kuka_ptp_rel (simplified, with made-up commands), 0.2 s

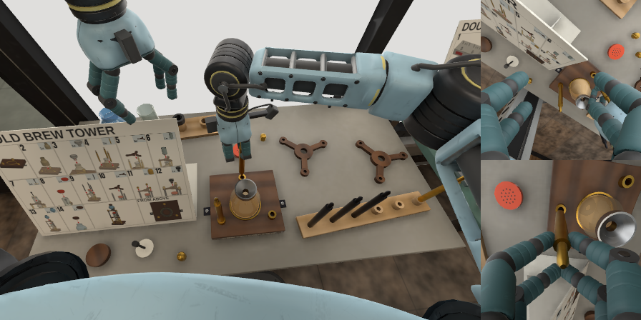R joints 91 8 -93 92 -89 88 64, 405 54 190, 0 -1 -100, -94 -35 0, 9, tips 19 -12 131, 19 14 131, -19 5 128, -19 -6 127. L joints 126 56 -100 117 -63 99 22, 384 202 359, 0 0 -100, 77 -64 0, 65, tips 18 41 131, 19 -40 131, -19 -40 131, -19 40 131. Torso joints 672. Base. Camera 122 10 617, 52 6 -85, 11 -99 0

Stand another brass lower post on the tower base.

R: PTP_REL {A1 -0.06, A2 -0.15, A3 -0.06, A4 -0.12, A5 -0.06, A6 -0.04, A7 0.03}
R: GRIP(0.0)
L: PTP_REL {A1 0.00, A2 0.13, A3 -0.01, A4 0.04, A5 -0.03, A6 0.01, A7 -0.08}
L: GRIP(65.0)
